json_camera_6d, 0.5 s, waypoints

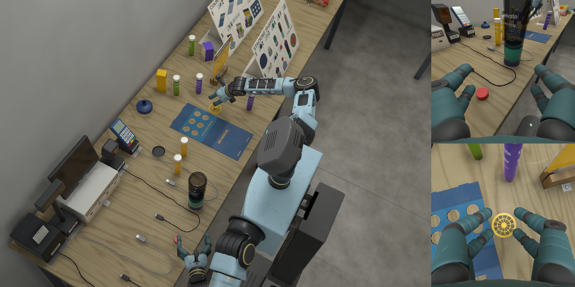R 3 -217 2100, -46 12 88, 69 -58 44, 30, tips 18 -23 131, 19 23 131, -19 23 131, -19 -23 131. L -86 367 1703, -14 -67 73, 99 -7 13, 88, tips 18 52 131, 19 -52 131, -19 -52 131, -19 53 131. Base. Camera 1737, 7 -54 -84
{"right": {"position": [0.003, -0.217, 2.100], "rotation": [-0.563, -0.807, -0.181, 0.689, -0.579, 0.436], "gripper": 0.030, "thumb": [0.018, -0.023, 0.131], "index": [0.019, 0.023, 0.131], "middle": [-0.019, 0.023, 0.131], "ring": [-0.019, -0.023, 0.131]}, "left": {"position": [-0.086, 0.367, 1.703], "rotation": [0.035, -0.737, -0.675, 0.989, -0.072, 0.130], "gripper": 0.088, "thumb": [0.018, 0.052, 0.131], "index": [0.019, -0.052, 0.131], "middle": [-0.019, -0.052, 0.131], "ring": [-0.019, 0.053, 0.131]}, "base": [0.000, 0.000, 0.000]}

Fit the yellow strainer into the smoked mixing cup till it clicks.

{"right": {"position": [-0.009, -0.189, 2.158], "rotation": [-0.563, -0.806, -0.181, 0.690, -0.579, 0.434], "gripper": 0.030, "thumb": [0.018, -0.023, 0.131], "index": [0.019, 0.023, 0.131], "middle": [-0.019, 0.023, 0.131], "ring": [-0.019, -0.023, 0.131]}, "left": {"position": [-0.086, 0.367, 1.703], "rotation": [0.035, -0.736, -0.676, 0.989, -0.072, 0.130], "gripper": 0.088, "thumb": [0.018, 0.052, 0.131], "index": [0.019, -0.052, 0.131], "middle": [-0.019, -0.052, 0.131], "ring": [-0.019, 0.052, 0.131]}, "base": [0.000, 0.000, 0.000]}
